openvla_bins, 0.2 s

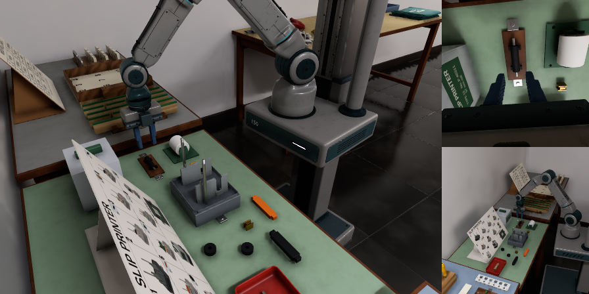R -232 -16 958, 2 84 55, 85 -31 43, 34. Base. Camera 610, -2 -83 -55

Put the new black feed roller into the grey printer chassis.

126 150 147 128 128 128 78 128 128 128
